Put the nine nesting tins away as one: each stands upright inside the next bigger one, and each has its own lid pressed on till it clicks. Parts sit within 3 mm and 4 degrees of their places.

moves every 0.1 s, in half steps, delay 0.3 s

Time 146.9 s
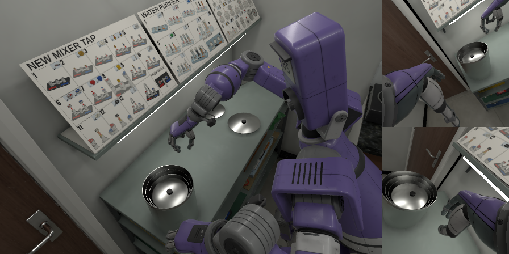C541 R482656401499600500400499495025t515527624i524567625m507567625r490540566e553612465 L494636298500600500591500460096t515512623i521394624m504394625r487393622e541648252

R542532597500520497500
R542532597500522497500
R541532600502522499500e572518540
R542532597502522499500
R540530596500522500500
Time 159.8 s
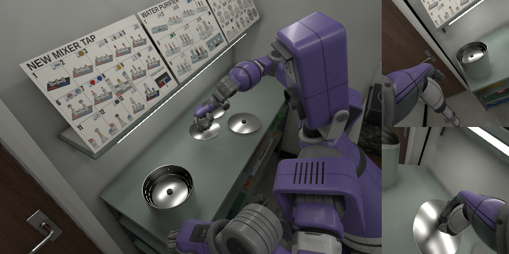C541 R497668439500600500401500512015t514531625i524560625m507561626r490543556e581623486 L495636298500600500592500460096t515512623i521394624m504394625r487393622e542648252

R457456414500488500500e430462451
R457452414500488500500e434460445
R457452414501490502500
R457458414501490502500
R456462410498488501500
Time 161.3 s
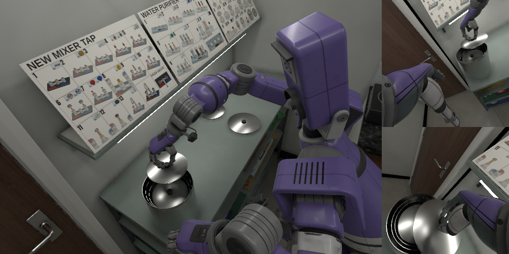C541 R464650370501600500402501482015t515531625i524561625m507561626r490543556e535611432 L495636298500600500592500460096t515512623i521394624m504394625r487393622e542648252

hold
hold
hold
Rt500512496i499496499
R503506490
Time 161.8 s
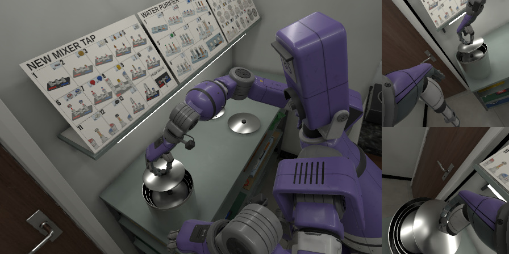C541 R463651368500600500402500481015t515531625i524561625m507561626r490543556e535612430 L495636298500600500592500460096t515512623i521394624m504394625r487393622e542648252

R509514473
R513532464
R510554471
R506560485
R503548495
R502532499
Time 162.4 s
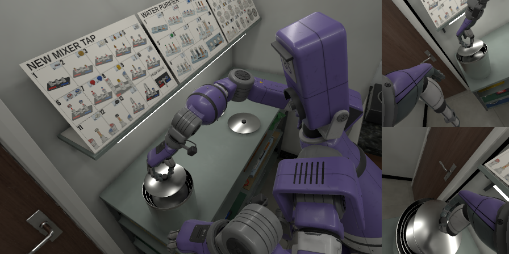C541 R465658361500600500402500481015t515531624i524561625m507561626r490543556e533615428 L495636298500600500592500460096t515512623i521394624m504394625r487393622e542648252

R500526500
R500522500
R500524500
R500528500
hold
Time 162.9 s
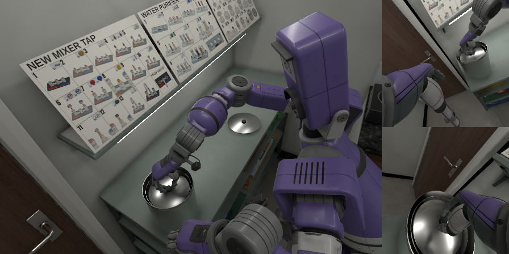C541 R465667361499600500402499481015t515531624i524561625m507560625r490543556e532619428 L495636298500600500592500460096t515512623i521394624m504394625r487393622e542648252

R498526501
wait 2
R498512501
R498500501t501510498m499495498
R498496501t500503500i500499500m500498500
R500494500t500499500i500501500m500501500
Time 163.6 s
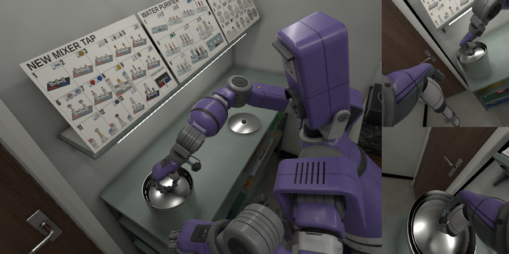C541 R465667361500600500402500481015t515531624i524561625m507560625r490543556e532619428 L495636298500600500592500460096t515512623i521394624m504394625r487393622e542648252

Ri500502500m500501500
R500496500t500499499m500502499
Rt500498500i500502500m500503500
Rt500497500i500503500m500503500
Ri500504500m500504500r500499502
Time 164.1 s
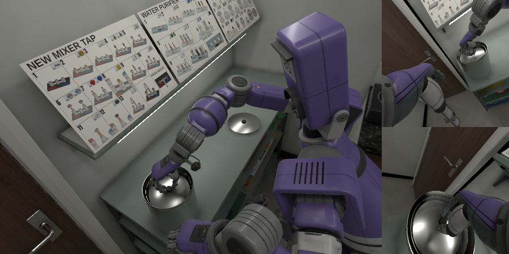C541 R465666361500600500402500481019t515528624i524563625m506562625r490543556e532618428 L495636298500600500592500460096t515512623i521394624m504394625r487393622e542648252

R500494500t500499500r500499505
R500474500i500502500m500502500r500499505
R501454507m500501500r500499505
R507444528500504500500r500499505
R514448553500506500500t500497500i500503500m500504500r500499504e520462538
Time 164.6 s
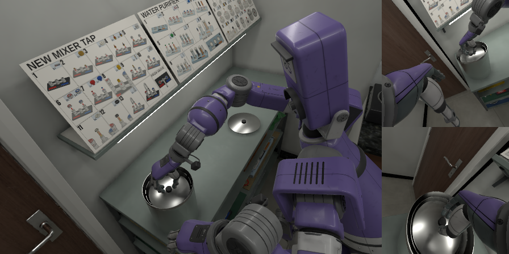C541 R465664361500600500402500481026t515526624i524567625m506567625r490542560e533617428 L495636298500600500592500460096t515512623i521394624m504394625r487393622e542648252

R521464578500508500500r500499503e527472563
R526480594499512498500i500503500
R528492603499512498500
R528502603502512499500
R527514601502512499500
